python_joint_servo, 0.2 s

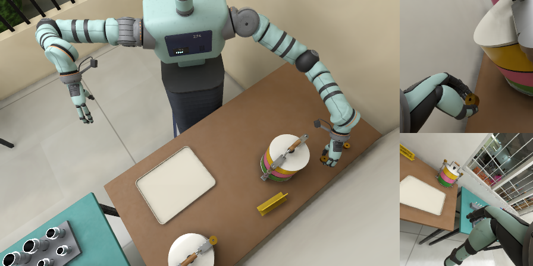R joints -32 92 66 129 117 -91 62, 366 -389 334, 0 0 -100, 100 0 0, 81, tips 13 -10 103, 18 89 104, 3 90 105. L joints 41 62 -16 65 90 -70 6, 602 492 112, 0 1 -100, -99 16 0, 20, tips 13 -22 104, 18 -56 105, 4 -54 105. Torso joints 222. Base. Camera 844 -4 1020, -43 0 -90, 12 99 -6
right.servo_j([-0.565, 1.602, 1.145, 2.253, 2.036, -1.580, 1.085])
right.gripper.move(0.081)
right.move_thumb(0.013, -0.010, 0.103)
right.move_index(0.018, 0.089, 0.104)
right.move_middle(0.003, 0.090, 0.105)
left.servo_j([0.723, 1.076, -0.276, 1.137, 1.563, -1.216, 0.098])
left.gripper.move(0.020)
left.move_thumb(0.013, -0.022, 0.104)
left.move_index(0.018, -0.056, 0.105)
left.move_middle(0.004, -0.054, 0.105)
torso.move(0.222)
base.move(0.000, 0.000, 0.000)

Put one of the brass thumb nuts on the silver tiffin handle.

right.servo_j([-0.565, 1.602, 1.144, 2.253, 2.035, -1.579, 1.084])
left.servo_j([0.761, 1.146, -0.303, 1.278, 1.529, -1.304, 0.390])
left.gripper.move(0.005)
left.move_thumb(0.014, -0.034, 0.101)
left.move_index(0.018, -0.047, 0.103)
left.move_middle(0.004, -0.050, 0.104)
